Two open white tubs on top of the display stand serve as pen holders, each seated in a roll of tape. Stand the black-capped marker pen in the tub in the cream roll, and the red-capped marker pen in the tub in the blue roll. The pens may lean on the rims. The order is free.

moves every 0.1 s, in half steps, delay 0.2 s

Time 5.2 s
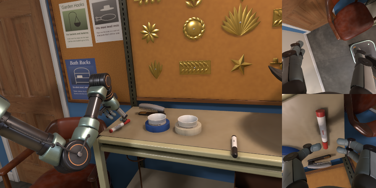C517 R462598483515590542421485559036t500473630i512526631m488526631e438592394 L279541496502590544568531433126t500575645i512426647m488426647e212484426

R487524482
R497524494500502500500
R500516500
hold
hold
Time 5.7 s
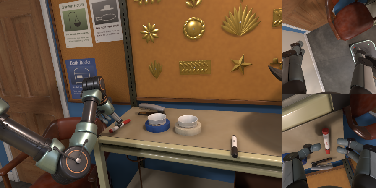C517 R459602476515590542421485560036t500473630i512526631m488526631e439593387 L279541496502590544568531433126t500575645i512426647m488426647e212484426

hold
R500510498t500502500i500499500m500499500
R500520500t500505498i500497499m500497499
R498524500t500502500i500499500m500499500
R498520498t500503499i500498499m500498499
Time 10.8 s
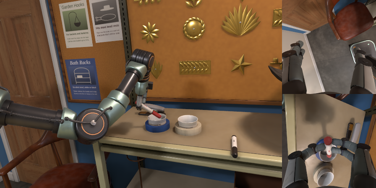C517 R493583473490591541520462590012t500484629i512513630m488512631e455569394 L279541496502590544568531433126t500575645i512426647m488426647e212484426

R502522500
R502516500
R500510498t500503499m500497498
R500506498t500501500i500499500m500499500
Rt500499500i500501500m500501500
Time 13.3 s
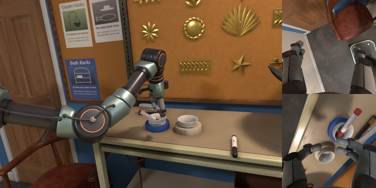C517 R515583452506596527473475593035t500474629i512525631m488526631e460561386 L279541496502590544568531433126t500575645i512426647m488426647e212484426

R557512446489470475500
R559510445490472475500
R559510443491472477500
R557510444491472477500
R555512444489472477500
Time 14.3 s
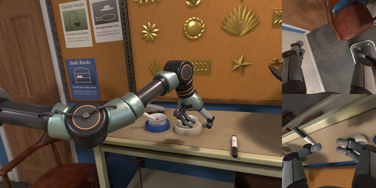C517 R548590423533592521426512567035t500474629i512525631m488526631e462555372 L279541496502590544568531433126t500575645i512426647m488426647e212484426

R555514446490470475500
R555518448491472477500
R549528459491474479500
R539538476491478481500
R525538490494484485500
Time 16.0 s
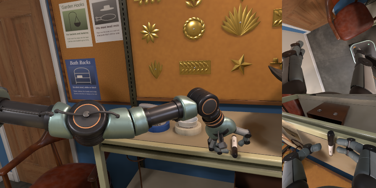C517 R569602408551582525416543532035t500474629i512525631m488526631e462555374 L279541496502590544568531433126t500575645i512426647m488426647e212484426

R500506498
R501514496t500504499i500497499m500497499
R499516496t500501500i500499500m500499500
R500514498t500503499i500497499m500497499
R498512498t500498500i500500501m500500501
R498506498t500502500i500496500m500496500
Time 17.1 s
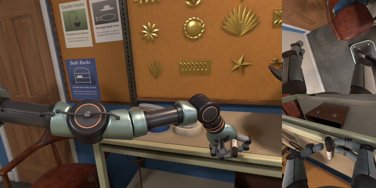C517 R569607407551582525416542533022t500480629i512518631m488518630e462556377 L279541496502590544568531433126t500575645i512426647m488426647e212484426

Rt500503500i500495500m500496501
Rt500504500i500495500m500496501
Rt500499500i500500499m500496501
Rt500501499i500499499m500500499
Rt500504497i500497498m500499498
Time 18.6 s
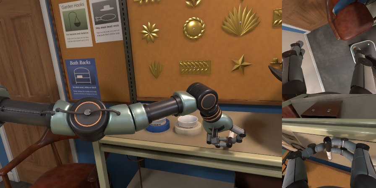C517 R565600414544585529418525551012t500483630i512512631m488512631e462554379 L279541496502590544568531433126t500575645i512426647m488426647e212484426

R473490536519524522500
R471490538517526522500
R473490538517526522500
R473486540517526524500
R471486540515526524500
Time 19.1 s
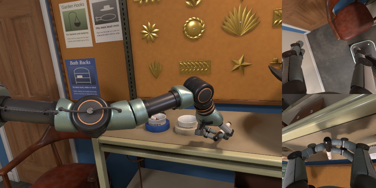C517 R560599424535587534429502570012t500483630i512512631m488512631e462554382 L279541496502590544568531433126t500575645i512426647m488426647e212484426

R469484541513526524500
R469482539513524524500
R469480539513526524500
R471478536511526525500
R469478539512526527500
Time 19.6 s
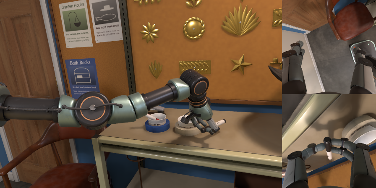C517 R551596436523589539452475584012t500483630i512512631m488512631e462552390 L279541496502590544568531433126t500575645i512426647m488426647e212484426

R467474539512526527500
R467474537510526525500
R467472537508526525500
R466470535508526527500
R464468535506526527500
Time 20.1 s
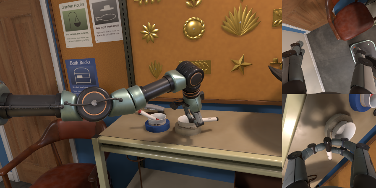C517 R544591446513589543479460589012t500483630i512512631m488512631e462549394 L279541496502590544568531433126t500575645i512426647m488426647e212484426

R464466535506528527500
R464466533504528528500
R462464534504526528500
R462462532502526528500
R462462532502526528500i500497499m500496497
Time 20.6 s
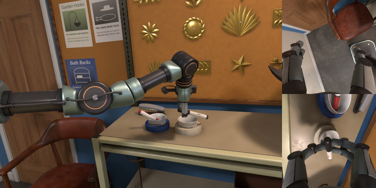C517 R534582456501589546516455588012t500483630i512512631m488512631e461545401 L279541496502590544568531433126t500575645i512426647m488426647e212484426

R464466529500526526500
R469480521499522520500
R476492513500514514500
R487500506499506508500
hold
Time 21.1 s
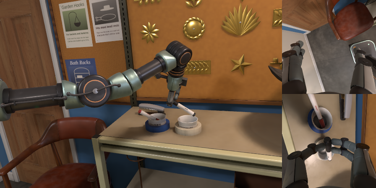C517 R525575464491588547544461581012t500483630i512512631m488512630e460543405 L279541496502590544568531433126t500575645i512426647m488426647e212484426

hold
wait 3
R497496496
hold
hold
hold
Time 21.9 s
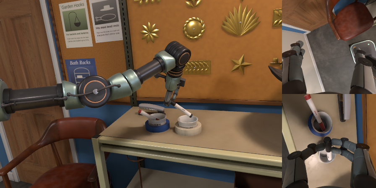C517 R525575464490588546546463581012t500483630i512512631m488512630e460542406 L279541496502590544568531433126t500575645i512426647m488426647e212484426

R501516496502500498500
R503534495502498498500
R503542495502496498500
R504538499
R504534499
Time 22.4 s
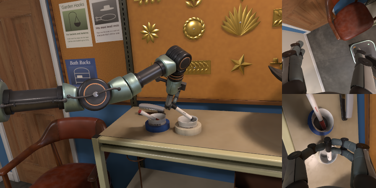C517 R525580464490588547545462581012t500483630i512512631m488512630e460545405 L279541496502590544568531433126t500575645i512426647m488426647e212484426

R502526502
R500518500
R500512500t500504498i500497499m500498499
R500506498t500501500i500499500m500499500
R498500498t500499500i500501500m500501500
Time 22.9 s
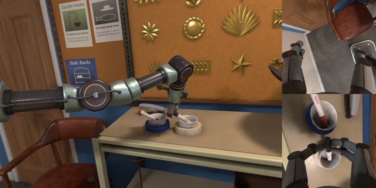C517 R527588464490588547544461581012t500483630i512512631m488512630e460545405 L279541496502590544568531433126t500575645i512426647m488426647e212484426

Rt500498500i500502500m500502500
R498498498t500496500i500504500m500504500
Rt500495500i500505500m500505500
Rt500492500i500510500m500510500
Rt500495499m500509500
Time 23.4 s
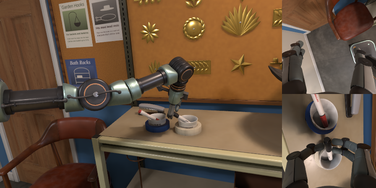C517 R527589464490587547544461581020t500479630i512516631m488515630e460545406 L279541496502590544568531433126t500575645i512426647m488426647e212484426

Ri500506499
R497484494
R498466488
R498450482499502496500
R495440478497504490500t500501500
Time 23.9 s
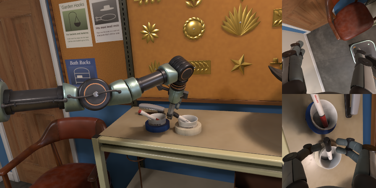C517 R527587464490588547544461581033t500474629i512524630m488524630e460545406 L279541496502590544568531433126t500575645i512426647m488426647e212484426

R489438477492506487500t500497500i500504500m500504500
R479438479490508483500t500491503i500512506m500512506
R469440480487508482500t500487511i500516515m500516515
R463442481487508482500t500481515i500515513m500515513
R463442483489508481500t500485512
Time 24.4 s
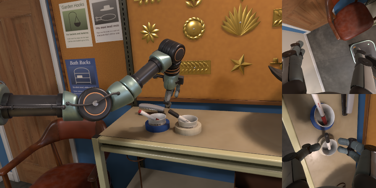C517 R524571458505591541544462581052t500466634i512535638m488535638e461553397 L279541496502590544568531433126t500575645i512426647m488426647e212484426

R468448484491508481500i500507504m500507504
R474460487492506487500i500505502m500505502
R483472490495504493500
R491486495497502496500
hold
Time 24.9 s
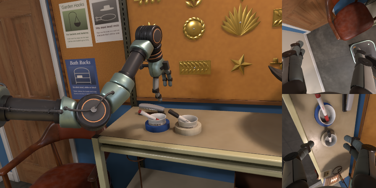C517 R517559454520592533544462581079t500451646i512547646m488547646e461555392 L279541496502590544568531433126t500575645i512426647m488426647e212484426

hold
hold
hold
hold
hold
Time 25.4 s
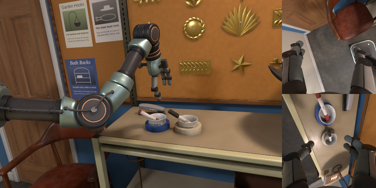C517 R517559454521592532544462581079t500451646i512547646m488547646e461555392 L279541496502590544568531433126t500575645i512426647m488426647e212484426

hold
hold
hold
hold
hold
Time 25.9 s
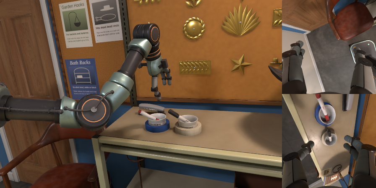C517 R517559454521592532544462581079t500451646i512547646m488547646e461555392 L279541496502590544568531433126t500575645i512426647m488426647e212484426

done
